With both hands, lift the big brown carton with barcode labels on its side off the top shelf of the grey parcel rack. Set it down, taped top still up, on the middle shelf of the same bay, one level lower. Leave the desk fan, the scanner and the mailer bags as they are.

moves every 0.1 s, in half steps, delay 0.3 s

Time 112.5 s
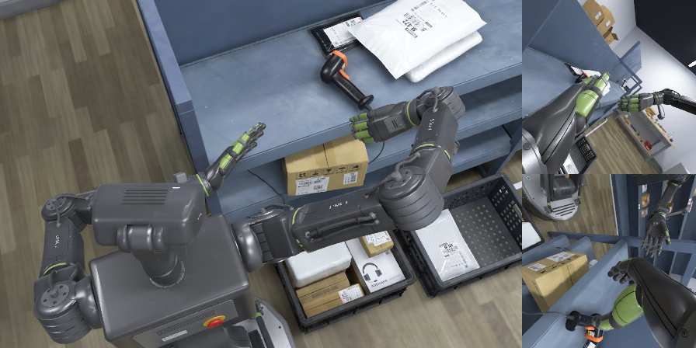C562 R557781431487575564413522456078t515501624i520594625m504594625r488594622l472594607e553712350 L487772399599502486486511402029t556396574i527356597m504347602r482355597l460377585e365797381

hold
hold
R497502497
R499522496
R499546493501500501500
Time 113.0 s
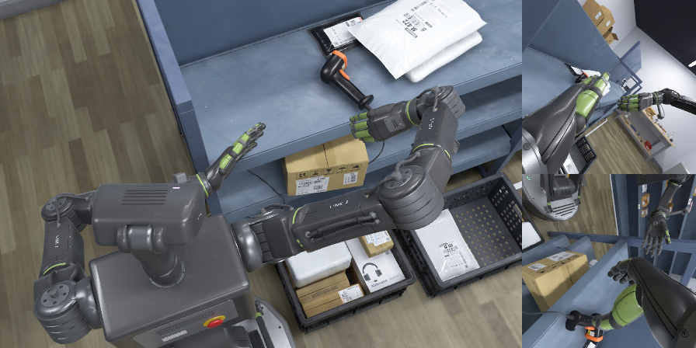C562 R557781431487575564413522456078t515501624i520594625m504594625r488594622l472594607e553712350 L487772399599502486486511402029t556396574i527356597m504347602r482355597l460377585e365797381

R499566493504500504500
R496580490507502505500
R495592488508504506500
R492598486511506509500
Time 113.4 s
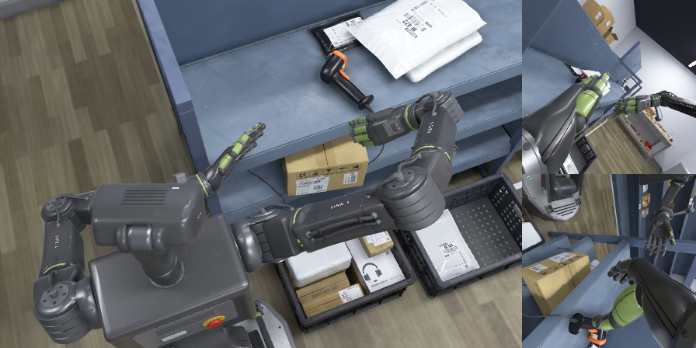C562 R557788430486575565413522456078t515501624i520594625m504594625r488594622l472594607e556716350 L487772399599502486486511402029t556396574i527356597m504347602r482355597l460377585e365797381

R489600485515506510500
R489600485517506512500
R488602487518508513500
R488602490519508515500
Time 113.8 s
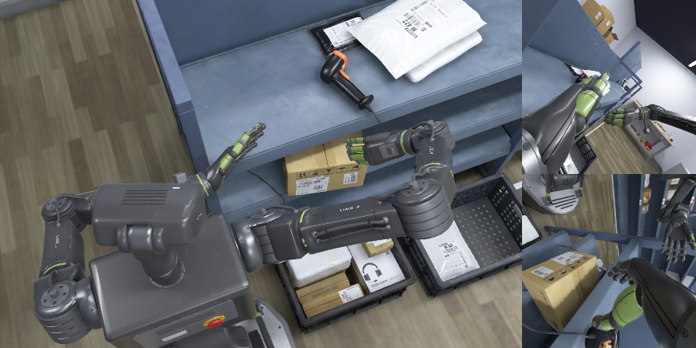C562 R556807428484570570411520460078t515501624i520594625m504594625r488594622l472594607e562724349 L487772399599502486486511402029t556396574i527356597m504347602r482355597l460377585e365797381

R486604491522508518500
R485604492522508518500
R483596494521508516500e511578556
R483590494518508516500e501566589
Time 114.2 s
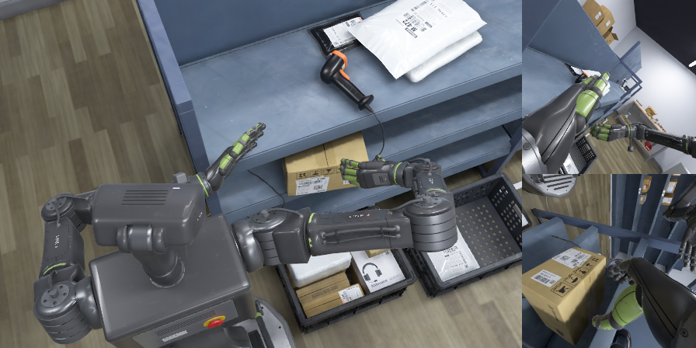C562 R553832426481555581406514468078t515501624i520594625m504594625r488594622l472594607e570747349 L487772399599502486486511402029t556396574i527356597m504347602r482355597l460377585e365797381

R487580498515508513500e485556628
R490568507515508510500e465562647
R493564510515508508500e451580633
R490564512514506506500e448596594
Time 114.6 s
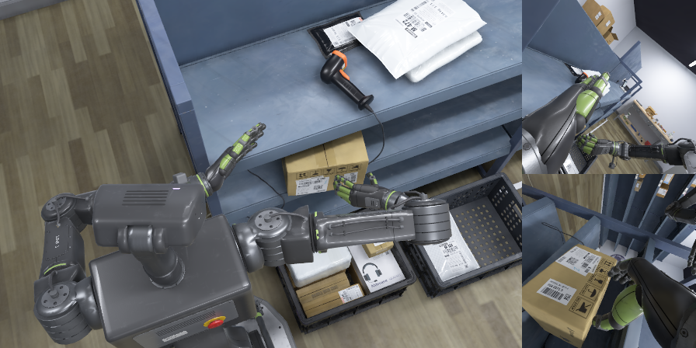C562 R549852425479539590403505475078t515501624i520594625m504594625r488594622l472594607e570762368 L487772399599502486486511402029t556396574i527356597m504347602r482355597l460377585e364797381

R485566519510504505500e453598558
R485558525507504505500e465582521
R485538531e480552505
R490518528e490524501
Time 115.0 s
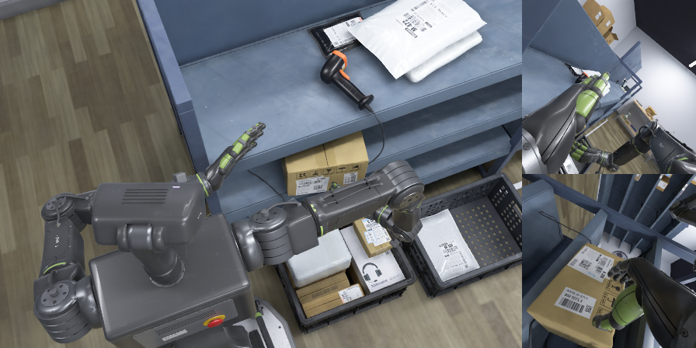C562 R547867428480528594402501479078t515501624i520594625m504594625r488594622l472594607e559781390 L487772399599502486486511402029t556396574i527356597m504347602r482355597l460377585e365797381

R494504517
hold
hold
hold
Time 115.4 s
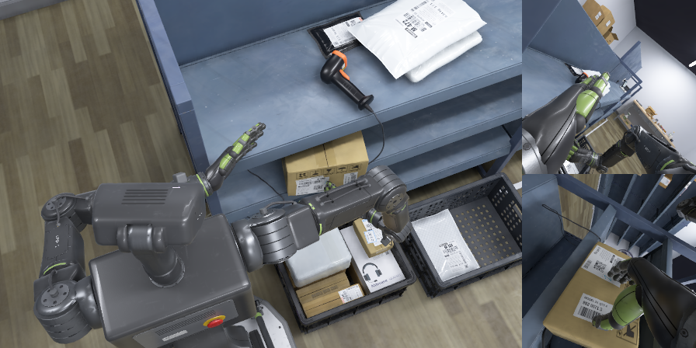C562 R545875435481525595402500481078t515501624i520594625m504594625r488594622l472594607e557788391 L487772399599502486486511402029t556396574i527356597m504347602r482355597l460377585e365797380

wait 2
R497498503
R495498507
R494496508500498500500
R494496508
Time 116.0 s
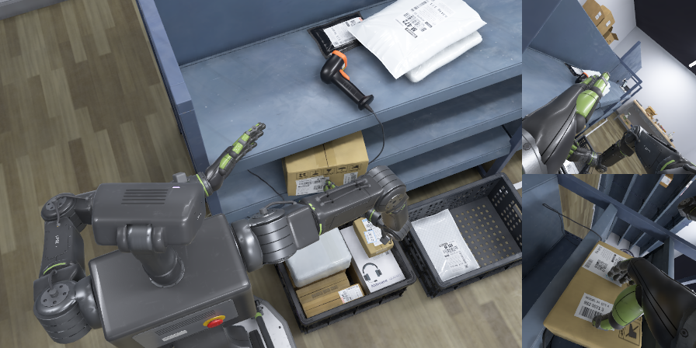C562 R545875435481525595402500481078t515501624i520594625m504594625r488594622l472594607e557788391 L487772399599502486486511402029t556396574i527356597m504347602r482355597l460377585e365797380

R494496508
R492496512500498500500
R490496515t500501501e500504500
R489498518t500502501e500506497
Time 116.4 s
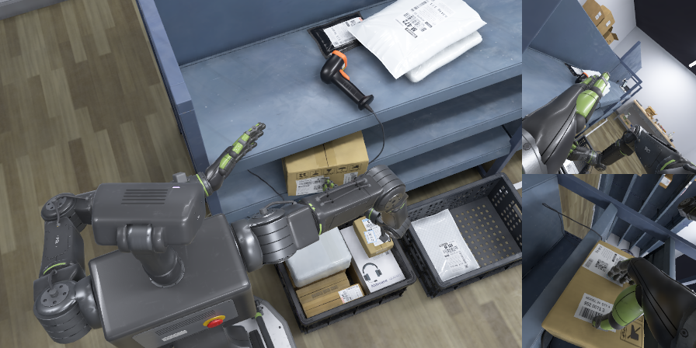C562 R544875436481526595402500480080t515499624i520594625m504594625r488594622l472594607e556788391 L487772399599502486486511402029t556396574i527356597m504347602r482355597l460377585e365797381

R488498519501498501500t500504501e497506500
R488496519r499501500
R488496519500498500500i500499500
R486496521t500509501i500496500m500498500 L497498500
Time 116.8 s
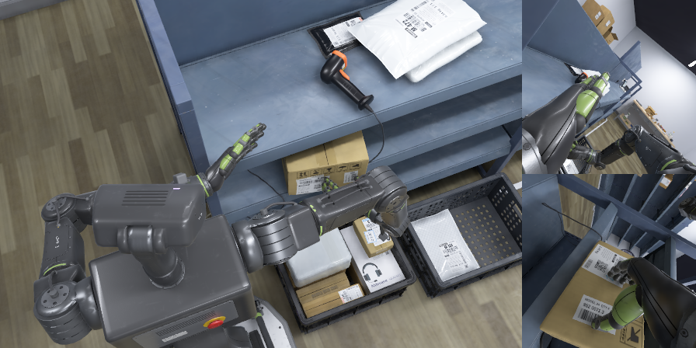C562 R543875437480526595402500479082t515497624i520594625m504593625r488593621l472594607e557788391 L488772399599502486486511402029t556396574i527356597m504347602r482355597l460377585e365797381

R486496521t500513501i500494500m500497500
R487496518500496503500r500501500
R487496518t500510501i500498501m500499501
R488496517t500507500i500501500m500501500
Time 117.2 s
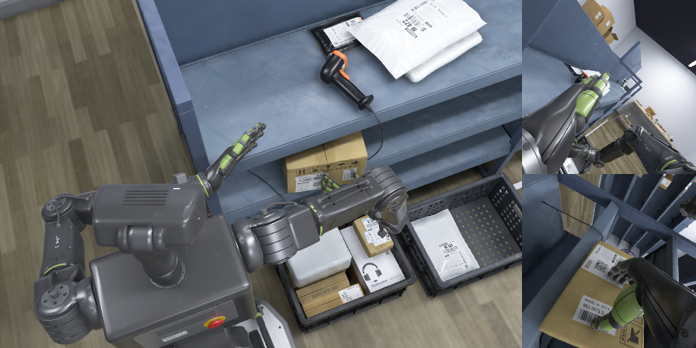C562 R542875440479526594402501479080t515497624i520592625m504593625r488593621l472594607e557788391 L488772399599502486486511402029t556396574i527356597m504347602r482355597l460377585e365797381

Rt499504500i500502500
R491496511t499502500i501503500
Rm500502500
Rt499501500
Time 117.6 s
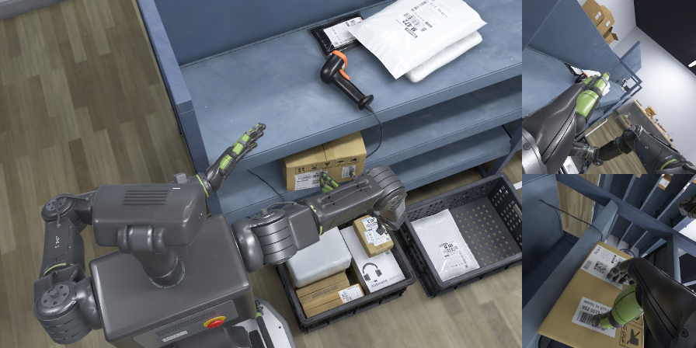C562 R541875441478526594403500478073t516502625i520589626m504590625r488593621l472594607e556788392 L488772399599502486486511402029t556396574i527356597m504347602r482355597l460377585e365797381

R491498511e499504496
R490498515
R489496518500496500500i500501500
R488496519
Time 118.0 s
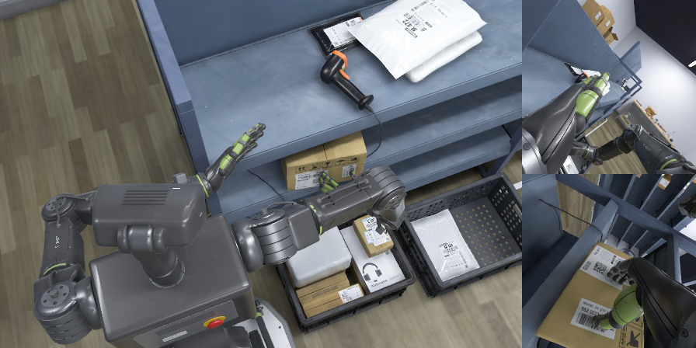C562 R541875442478526594403500477077t516500624i521592626m504592625r488593621l472594607e556788391 L488772399599502486486511402029t556396574i527356597m504347602r482355597l460377585e365797381

R486496521t499503501
R486496521
R486496521
R486496521501496499500t499505501
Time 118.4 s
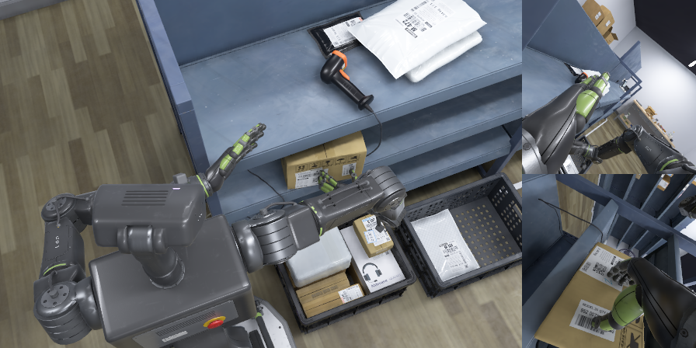C562 R540875443477526594403500476079t516498624i521593626m504592625r488593621l472594607e556788391 L488772399599502486486511402029t556396574i527356597m504347602r482355597l460377585e365797380

R486496521t500509501i500498500
R486496521t499513501i500496500m500499500
R486496521501498501500t499517501i499495500m500498500
R486496521501496501500t499515501
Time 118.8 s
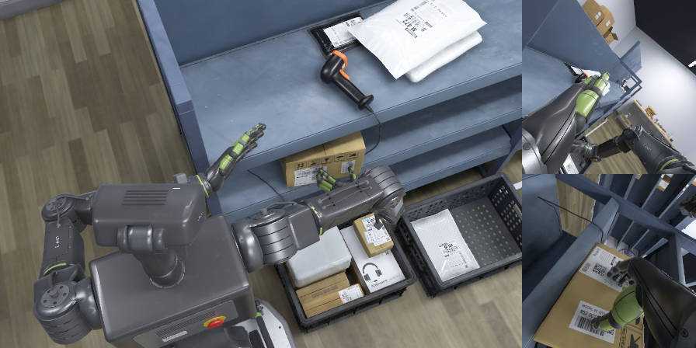C562 R539875446476526594403501475082t516496624i521593626m504592625r488592621l472594607e556788392 L488772399599502486486511402029t556396574i527356597m504347602r482355597l460377585e365797380

R485496519t499509500i500499500m500499500
R484496518t499504500i500502500m500501500
R487496515t499502500i500503500
Rt499501500
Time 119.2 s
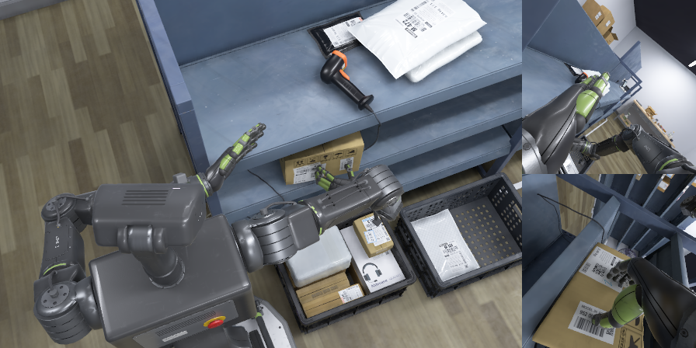C562 R538875448476526594403500475072t516503625i521588626m505591625r488593621l472594607e555789393 L488772399599502486486511402029t556396574i527356597m504347602r482355597l460377585e365797380

Rt499501500i500502499m499502500
Rt499500500
Ri500502500
R499494496500498500500t499499501i500503501m500502501r499503500l500502499
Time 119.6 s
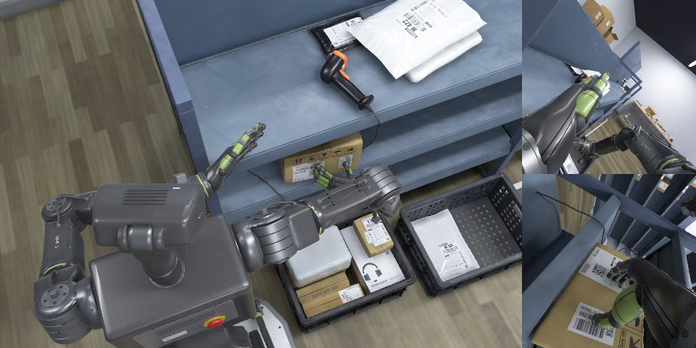C562 R537875449475525593403500474074t517502624i521590626m505591625r488593621l472594607e555789393 L487772399599502486486511402029t556396574i527356597m504347602r482355597l460377585e365797380

R508494476t499494500i500507500m500507501r500507501l500505498
R516494452t499488499i500511499m500512500r500510500l500508496
R522492436t499488498i500508499m500512500l499509495
R528486425i500507499r500507500 L499498496
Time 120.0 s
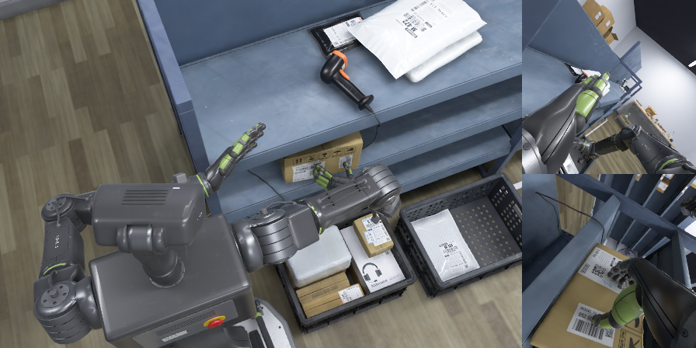C562 R537874449474525593404500474078t516501625i521594626m504594625r487595621l472595607e555789393 L487772399599502486486511402029t556396574i527356597m504347602r482355597l460377585e364797380

R530480418t500497499
R528476422
R524474432
R521474440
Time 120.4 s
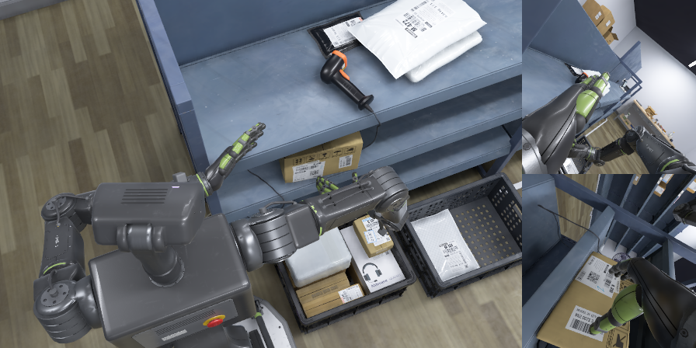C562 R542873434474526593404500473096t515489623i521605624m504606626r488605622l472601604e560785387 L487772399599502486486511402029t556396574i527356597m504347602r482355597l460377585e364797380

R517476451 L499498499
R511482468
R503490486
hold
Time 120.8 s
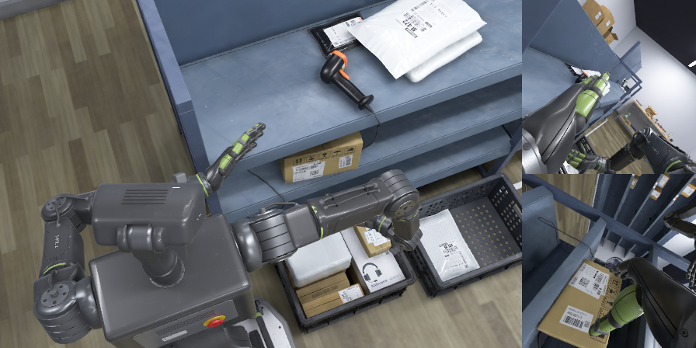C562 R548867419474526593404500474096t515488623i521606624m504606626r488607622l472601604e563780384 L487772399599502486486511402029t556396574i527356597m504347602r482355597l460377585e364797380

hold
hold
hold
hold
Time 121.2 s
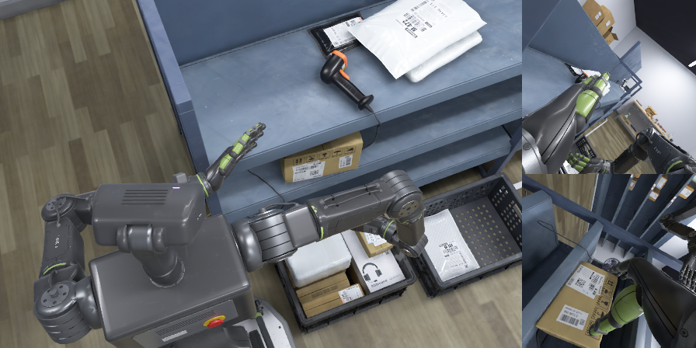C562 R549866417474526593404500473096t515488623i521606624m504606626r488607622l472601604e563779383 L487772399599502486486511402029t556396574i527356597m504347602r482355597l460377585e365797380

hold
hold
hold
hold
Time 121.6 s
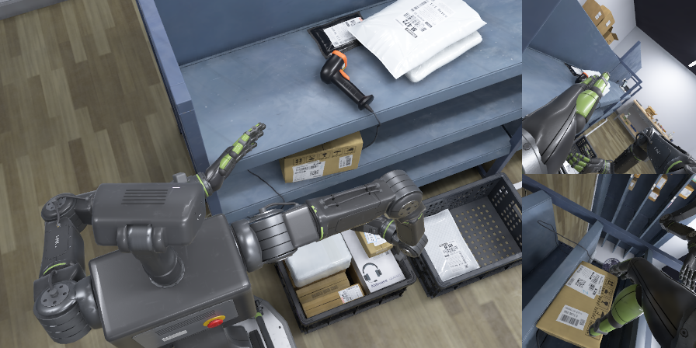C562 R549866417474526593404500473096t515488623i521606624m504606626r488607622l472601604e563779383 L487772399599502486486511402029t556396574i527356597m504347602r482355597l460377585e365797380

hold
hold
hold
hold
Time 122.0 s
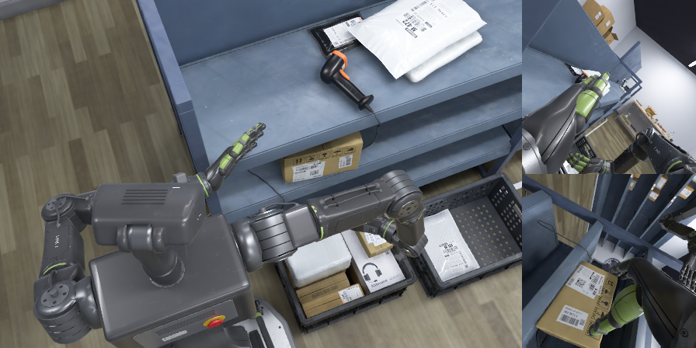C562 R549866417474526593404500473096t515488623i521606624m504606626r488607622l472601604e563779383 L487772399599502486486511402029t556396574i527356597m504347602r482355597l460377585e365797380

done
